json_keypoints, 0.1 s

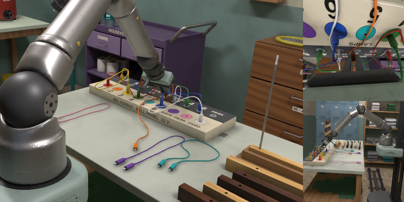R 744 207 73, 66 13 -74, -21 98 -1, 11. Camera -323 -643 573, 70 60 -37, 67 -74 6
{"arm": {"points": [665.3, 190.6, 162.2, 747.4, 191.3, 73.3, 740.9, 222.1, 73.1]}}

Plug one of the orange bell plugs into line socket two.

{"arm": {"points": [666.7, 203.0, 163.1, 747.8, 208.9, 74.2, 743.6, 228.9, 74.1]}}
